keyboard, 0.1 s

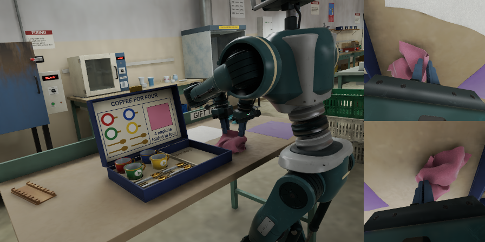R 248 387 1207, -12 98 14, -77 0 -64, 2. L 187 387 1274, 11 98 -14, 77 1 64, 11. Base. Camera 449, -2 24 97, 100 10 0

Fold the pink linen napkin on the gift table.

R> d6 f5 w5 z3 L> d6 f5 w5 x6
